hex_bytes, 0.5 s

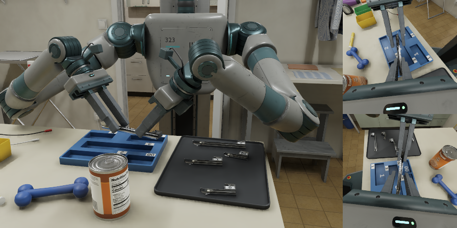R -144 294 757, 58 75 -31, -47 1 -88, 32. L -76 295 720, -58 75 31, 48 0 88, 12. Camera 387, 0 33 94, 100 1 0

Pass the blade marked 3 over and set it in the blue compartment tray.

7FE7FE804808804804FF67FC8048037F77FB7FFC49
